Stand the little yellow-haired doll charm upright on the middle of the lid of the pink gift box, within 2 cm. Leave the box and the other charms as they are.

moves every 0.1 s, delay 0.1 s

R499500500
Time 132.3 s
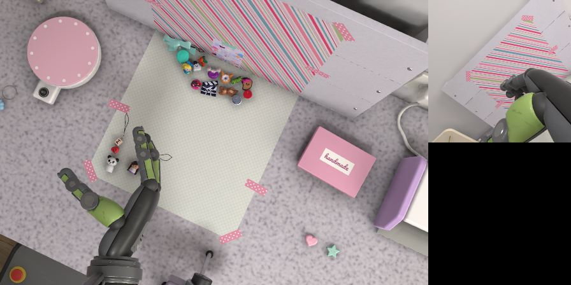C585 R466651259443515581582521553083t516498613i525600610m507602614r489602610l471598591e484647133

Ri499500500m500499500
Ri497500500m499483499r499492502l500498501
Ri495500500m499459487r498467499l501481506
Ri494500499m500453466r499447479l502457498
Ri495500499m500470463r500457457l503451476
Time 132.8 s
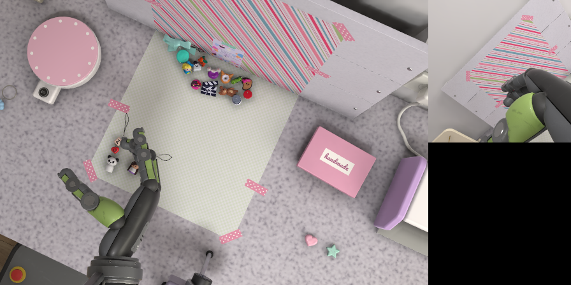C585 R466652259443515581582521553071t516498613i521600610m506571608r487578612l471585596e484648133

Rm501489472r501480457l503469463
Rm501497489l501491472
Rm500499495l500500489
Rm500500497r500500497l500500495
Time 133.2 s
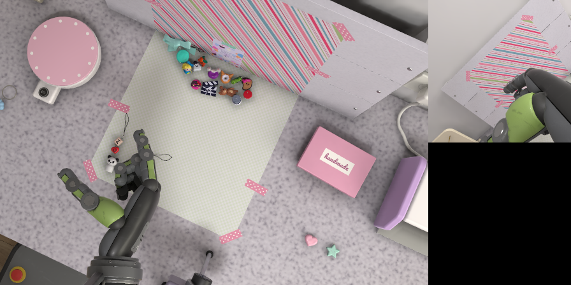C585 R466652259443515581582521553061t516498613i517600609m506550573r488546566l474544561e484648133

R502508506497501496500t500506500i499495502
R507522515493503491500t500512500i499490503m500500499r500500499
R511534522489505487500t500511500
R513538525488506486500t500511500i500491502
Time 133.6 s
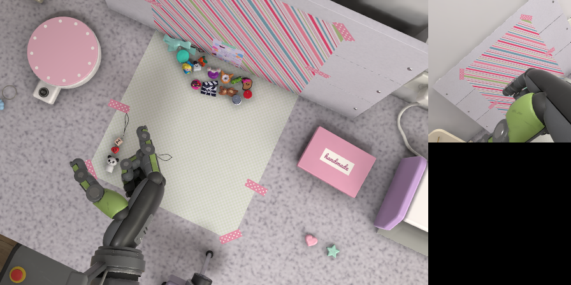C585 R468657263447524581585518550049t516506614i516594611m506550571r488546564l474544558e485644135

R513539524488506486500t500511500i500491502
R514540524488506485500t500510500i500491502
R515540523487506485500t500508500i501489501
R515540523487506485500t500507500i501489501
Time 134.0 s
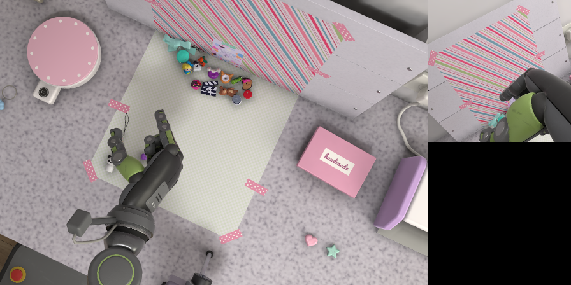C585 R475674272460546579591508541032t516518614i517582613m506550571r488546564l474544558e487632150

R515539522487506485500t500507500i501492501
R514539522487506485500t500509500
R514538522486506485500t501511497i501490499m500500499r500500499e486499549
R514538521486505485500t500501500i500501500m500499500r500501500
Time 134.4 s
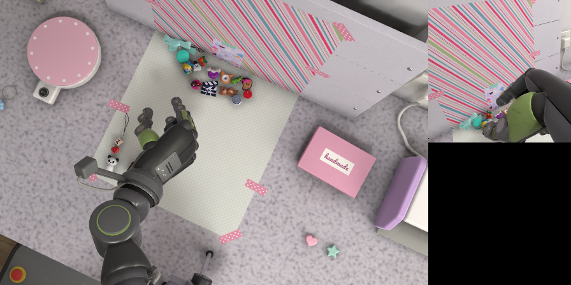C585 R481688280475564573594498534020t516526614i518573613m506550571r488546564l474544558e484627170

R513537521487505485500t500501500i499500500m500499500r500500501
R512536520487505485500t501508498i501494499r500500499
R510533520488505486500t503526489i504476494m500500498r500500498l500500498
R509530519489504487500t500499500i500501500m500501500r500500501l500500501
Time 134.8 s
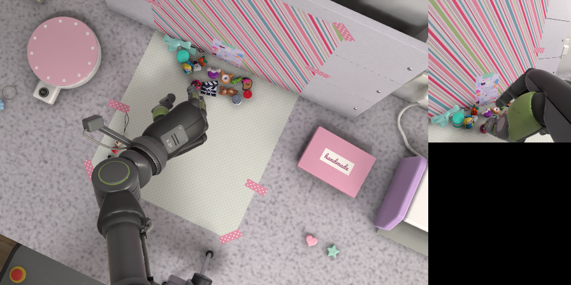C585 R487705289496581559594483530007t517535612i519566613m506549571r488546563l474544558e476630188

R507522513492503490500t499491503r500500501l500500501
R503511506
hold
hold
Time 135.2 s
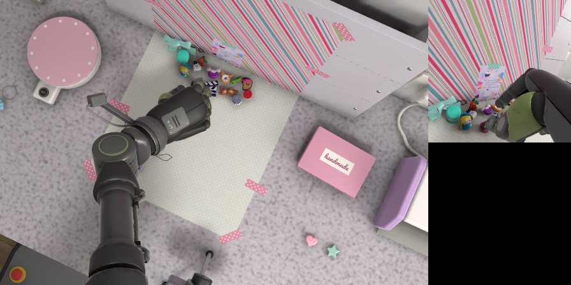C585 R490713294507586551593476529012t517532613i518569613m506550570r488546564l474544558e469636199

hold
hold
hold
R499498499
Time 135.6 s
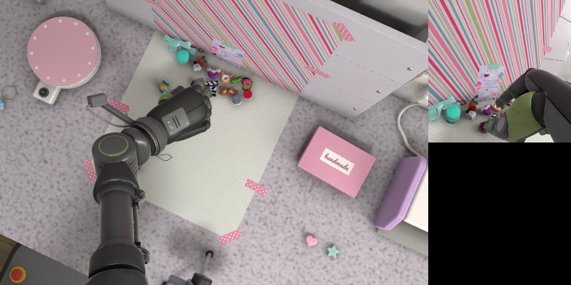C585 R490713294507586551593476528013t516531613i518570613m506550571r488546564l474544558e469636199

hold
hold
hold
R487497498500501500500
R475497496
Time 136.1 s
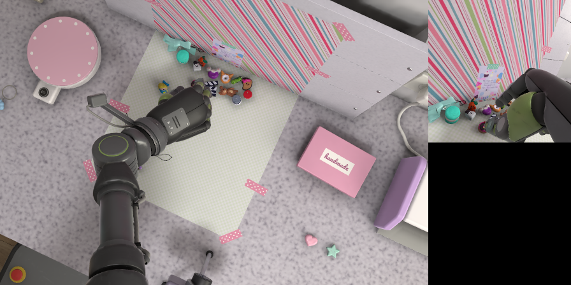C585 R490713294507586551593476528013t516531613i518570613m506550571r488546564l474544558e469636199

R468499496
R470503498
R478509501
R487514503
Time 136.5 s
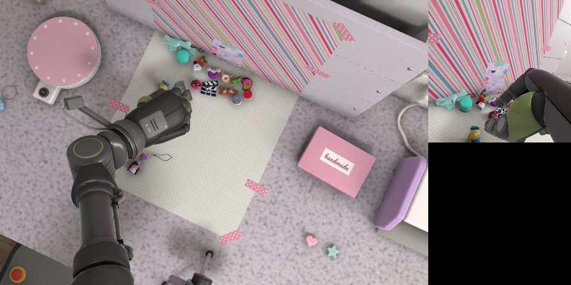C585 R480713293507586551593476527013t516531613i518570613m506550571r488546564l474544558e467634201

R495515505
R498514505
R499512504
R500510503
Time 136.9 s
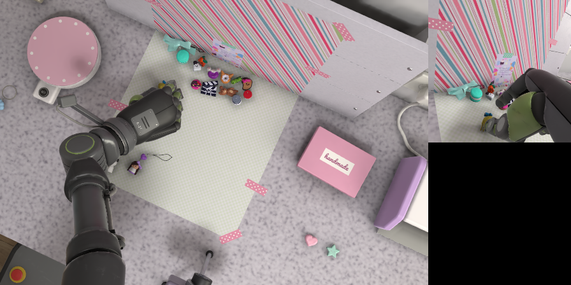C585 R477719294507586551593476528013t516531613i518570613m506550571r488546564l474544558e464638204

R500508502
R500504502
R499502501
hold
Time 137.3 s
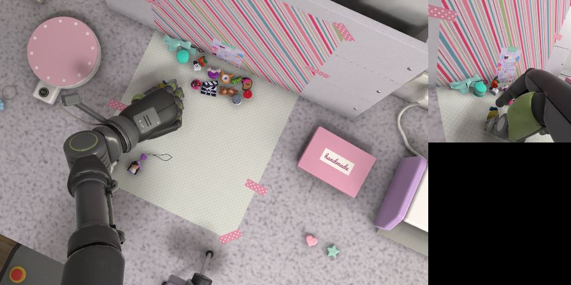C585 R477722295507586551593476528013t516531613i518570613m506550571r488546564l474544558e463642205

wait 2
R499498499
Rt500502500i500503500
Rt500504500i500498500
Rt500504500i501494499
Rt500501500i499503500
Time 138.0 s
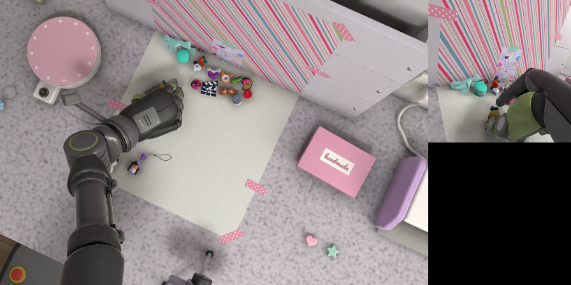C585 R477722296507586551593476528013t516532613i518571613m506550571r488546564l474544558e462642205

Rt500504499i499501500m500499498r500500498l500500498
hold
Ri500499500m500500497r500500498
R499499499t500499501i500503500m500500502r500500502l500500501
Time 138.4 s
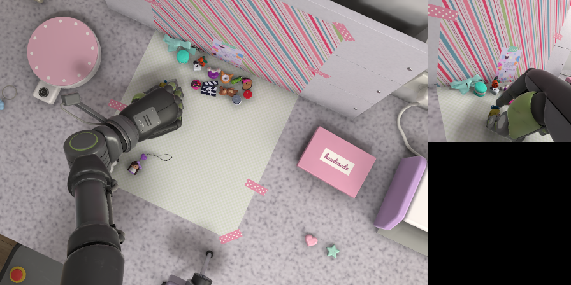C585 R477722296507586551593476528008t516536613i518570613m506550569r488546562l474544557e462642205

Rt500499501i500498500m500500502r500500502
Rt500498500i500502500
Rt500503499i500499500m500500499r500500499l500500499
Rt500501500i500501500m500500501r500500501l500500501
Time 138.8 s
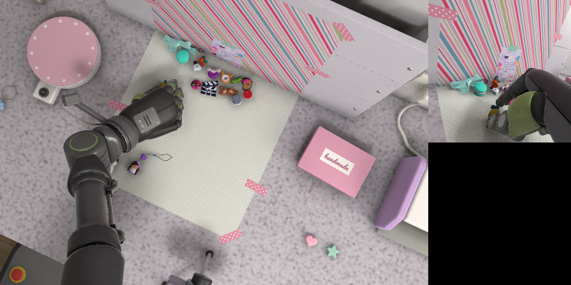C585 R477722296507586551593476528009t516535613i518570613m506550570r488546563l474544558e463642205

Ri501495500m500500501r500500501l500500501
Ri500501500r500500501
Rt501503499i500499500m500500498r500500498l500500498
R499497499t500506499i500498500
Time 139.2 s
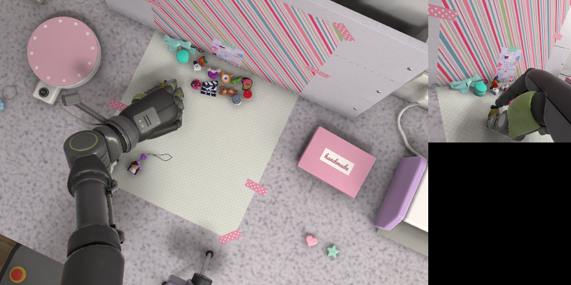C585 R477722296507586551593476528007t516536613i519570613m506550571r488546564l474544558e463642205

R499495499t500506499i500497500m500500497r500500497l501500498
R500491500m500500497l501500498
R500490500r500500498
Ri501496499m500500498
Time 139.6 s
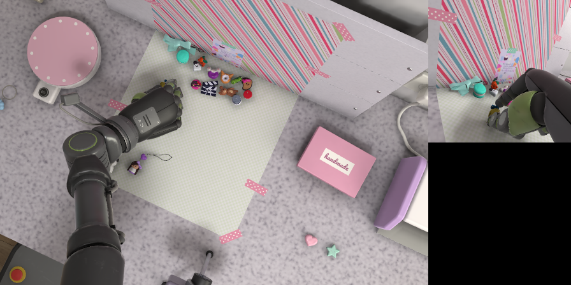C585 R477721296507586551593476528005t516539613i518570613m506550568r488546561l474544556e463641205

Rt501504499r500500499
hold
Rt500500499i499500500
Rt500494501i499506501m500500505r500500504l499500503
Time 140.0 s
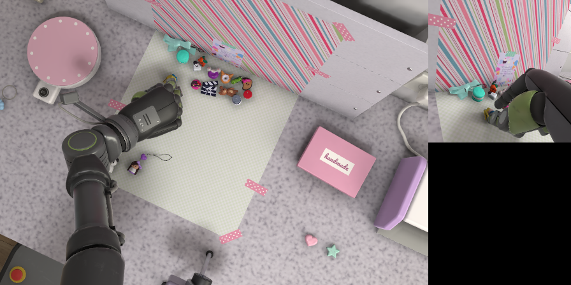C585 R477719296507586551593476527000t516541612i519566612m506550566r488546560l475544555e463640204

Ri499503501
Rl500500503
hold
Ri501496499
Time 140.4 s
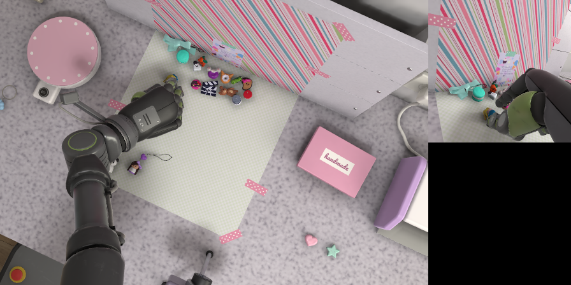C585 R477719296507586551593476528007t516536613i518569613m506550571r488546564l474544558e463640204

R499498498500503501500t500491500i500504500
R499497496502509504500t500490500i499506500
R499496495503513506500
R500496494503515507500
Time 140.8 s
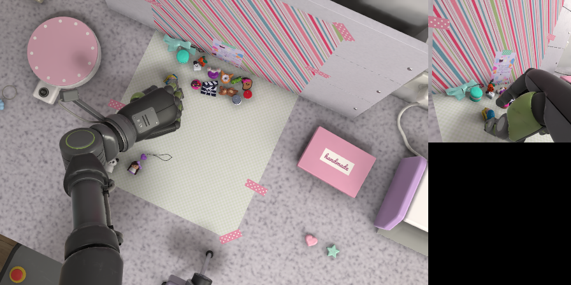C585 R477719295508585552596479520016t516529613i518572613m506550571r488546564l474544558e463640205

R500496494503515507500
R500496494504515507500
R500496494504515507500
R500496494503515507500
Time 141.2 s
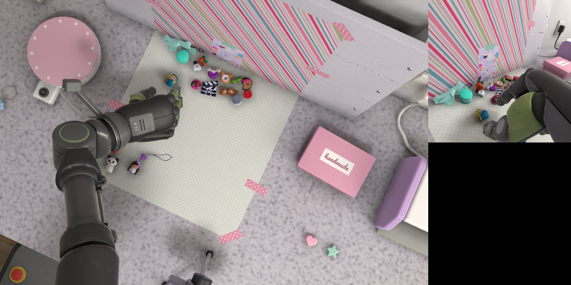C585 R478718293510584554599487502019t516527613i518573613m506550571r488546564l474544558e462640205

R499497494503515507500
R499497494503515507500
R499497495503512505500
hold
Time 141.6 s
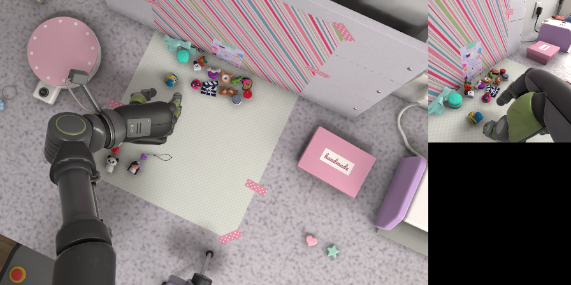C585 R478717291513582555598497481019t516526613i518573613m506550571r488546564l474544558e462641206

R499498499500502501500
hold
R499499500500500500500
hold
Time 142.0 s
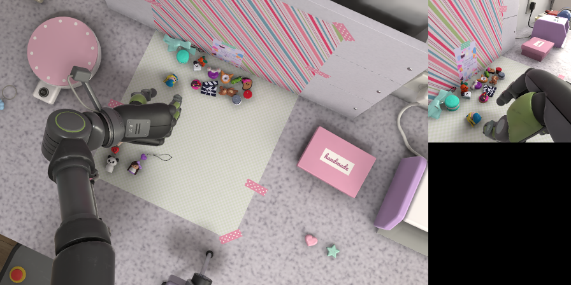C585 R478716290514582555597500475019t516526613i518573613m506550571r488546564l474544558e461641206

hold
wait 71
R501502506
R503506512
R504508517
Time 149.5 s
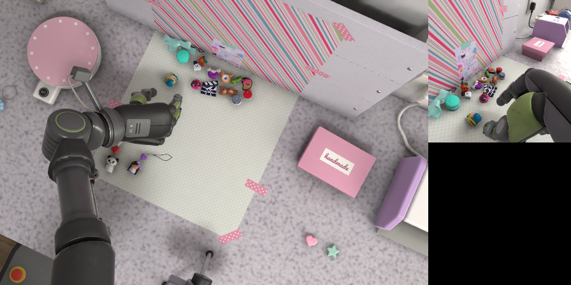C585 R478717291514582555597500475019t516526613i518573613m506550571r488546564l474544558e461642206

R504509516501500500500
R503510512
R501513507
R500511504
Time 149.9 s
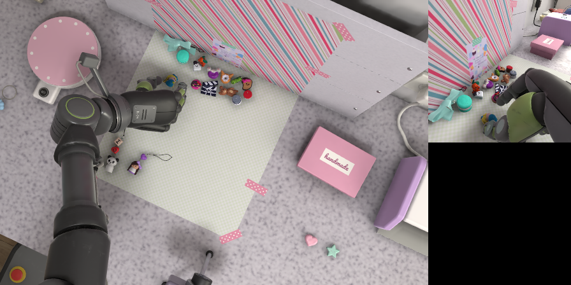C585 R480721297514582556597500475019t516526613i518573613m506550571r488546564l474544558e456648209

R500508503
hold
hold
hold
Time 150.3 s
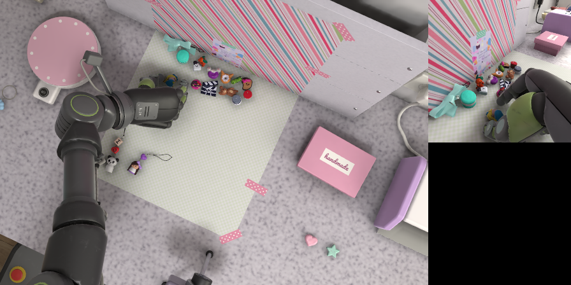C585 R480724299514582556597500475019t517527613i518573613m506550571r488546564l474544558e453652210

Rt499504500i500501500
Ri500496500
Rt499504500i500495500
Rt500505500i501494500
Ri501494500
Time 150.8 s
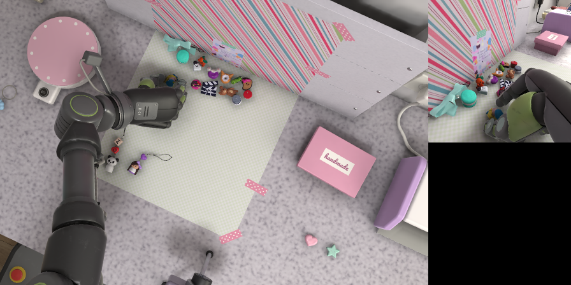C585 R480724299514582556597500476014t517529613i518570613m506550571r488546564l474544558e453652210

Rt499505500i500497500
Rt499503499
Rt499505499i500497500m500500498r500500498l500500498
R500499499t499506499
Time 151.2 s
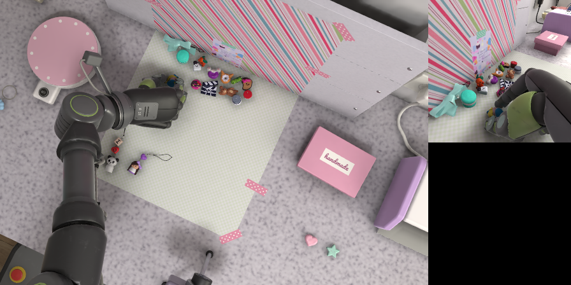C585 R480724299514582556597500476010t517532614i519566613m506550571r488546564l474544558e453652210

R500496499m500500497r500500498l500500498
R500491500t500504499i500497500r500500498
R499485500m500500498l500500499
R498485500t500503499i500497499
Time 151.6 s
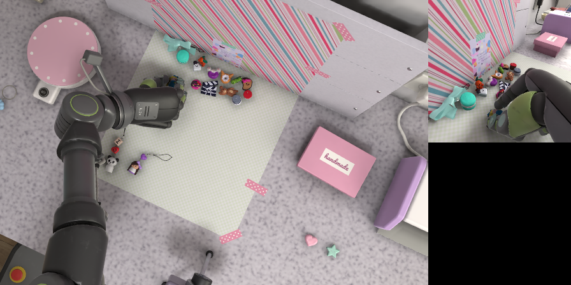C585 R481722299514582556597500475004t516537613i519564612m506550568r488546561l474544556e454651210

Rt500499500i500502500m500500503r500500503l500500502
R499497500
Rt500498501m500500503
hold
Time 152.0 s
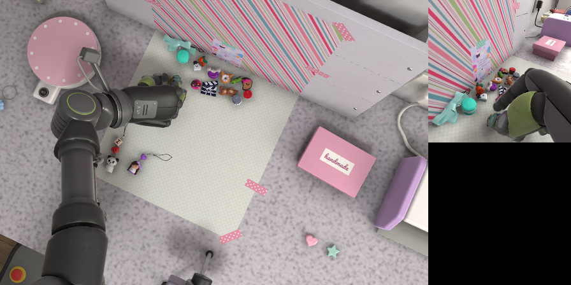C585 R481719299514582556597500475002t516537613i520560612m506550570r488546563l474544557e455648210

hold
R497498492t500498500i499506501
R495498484t500492500i498511501
R494497479t500491500i498512501
R495497481
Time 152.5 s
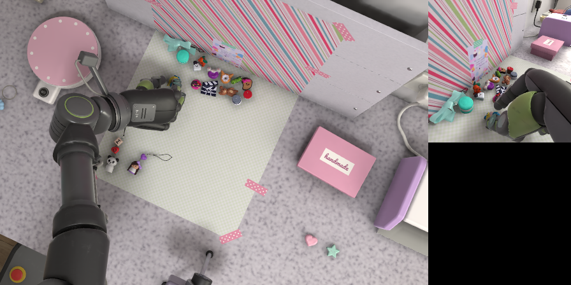C585 R480719296514582556597500475008t516533613i519565613m506550571r488546564l474544558e457646209

R496498487
hold
hold
hold
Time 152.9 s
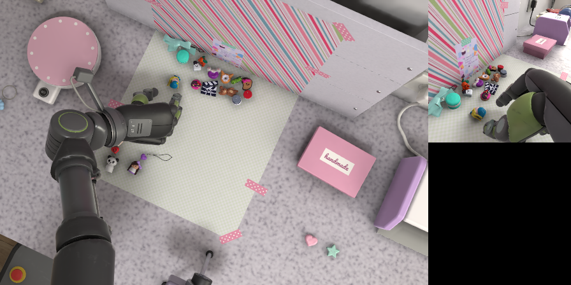C585 R478719291514582556597500475017t516527613i518571613m506550571r488546564l474544558e461643207

hold
R502501505t500503500i500497500
R505503510t500505499i500495500m500500498r500500498l500500499
R506505514t500502500i500499500m500500501r500499500l500500501
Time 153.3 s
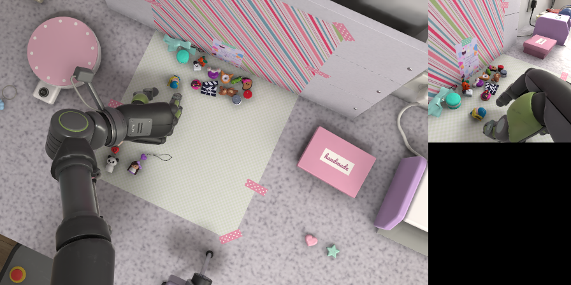C585 R479719292514582556597500475017t516527613i518571613m506550571r488546564l474544558e460643207

R506506513i500502500m500500501r500500501l500500501
R504507510m500500501r500500501
R502509506500500499500
R500509504
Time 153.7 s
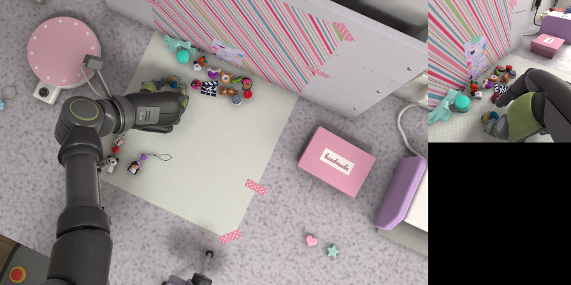C585 R482722297514582556597500475014t516529613i518569613m506550571r488546564l474544558e456648209

R500507503
R500504502500500500500
hold
hold
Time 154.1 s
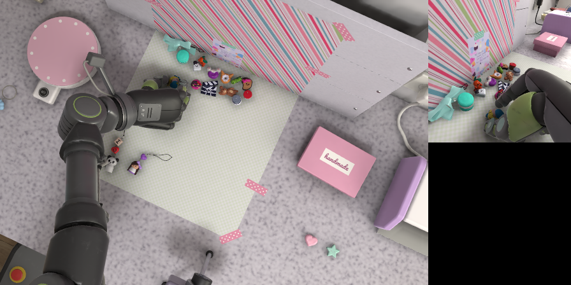C585 R482724298515582556597500475013t517530613i519568613m506550571r488546564l474544558e454652210

hold
Rt499504500i500497499
hold
R500502499t499505500i500498500
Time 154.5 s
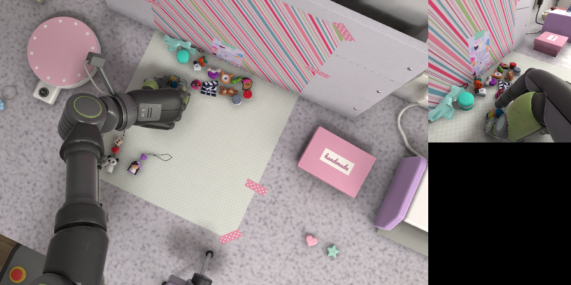C585 R482724298514582556597500476012t517530613i519567613m506550571r488546564l474544558e454652210

Rt499503499i500497499
Rt500504499i501496499m500500498r500500498l500500498
hold
R500501499t499504499m500500497r500500498
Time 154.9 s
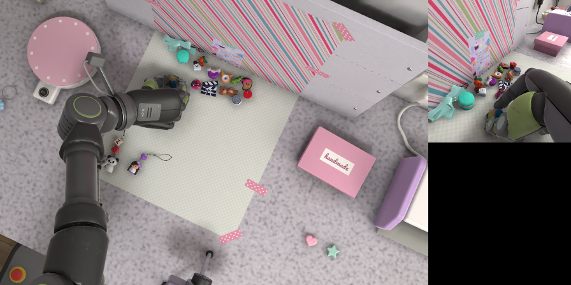C585 R482724298514582556597500476008t517531614i519562612m506550570r488546563l474544557e454652210

R500499499r500500498l500500498
R500497499m500500498
R500494499t500504499
R500493499
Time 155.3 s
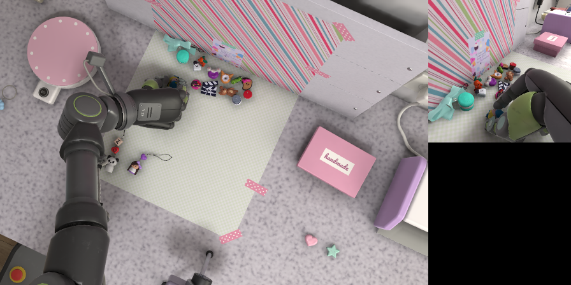C585 R482724298514582555597500475008t516532613i520562612m506550567r488546561l474544555e454651210

hold
hold
hold
R500498497500493500500
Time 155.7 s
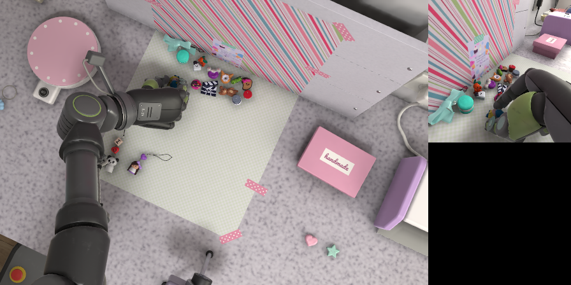C585 R482722298514582555597500475008t516532613i520562612m506550567r488546560l474544555e455650210

R502497494500486500500
R504495491500483500500
R503496490500482500500
R503496491500481500500t502504499i500498500r500501499
